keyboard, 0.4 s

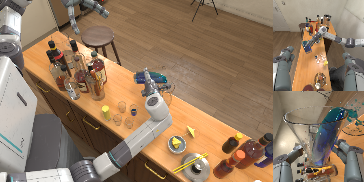R 55 725 632, -9 33 94, 31 91 -29, 64, tips 0 -41 145, 12 40 146, -12 39 146. L -179 462 693, 62 57 -54, -66 0 -75, 126, tips 0 75 145, 12 -74 147, -12 -74 147. Camera 970, 0 80 60, 100 0 0

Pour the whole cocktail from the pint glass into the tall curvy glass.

R> d1 r3 i1 j5 x15
